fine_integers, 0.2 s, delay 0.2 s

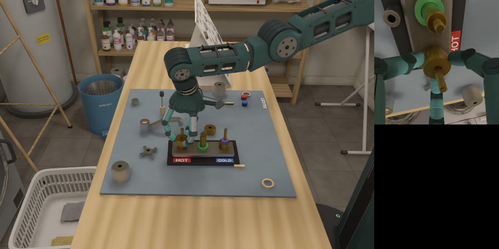R 586 273 70, 8 22 -97, 32 92 24, 34, tips 0 -26 151, 22 13 152, -20 12 151. Base. Camera 390 1001 680, 19 -78 -60, -97 -25 1
58553,27330,6969,5077,30324,3641,3382,0,-2630,15098,2241,1294,15155,-2031,1173,15141,0,0,0

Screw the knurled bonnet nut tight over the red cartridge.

58433,27425,6986,-811,31277,3779,3540,0,-2730,15098,2341,1294,15155,-2131,1173,15141,-5,0,0
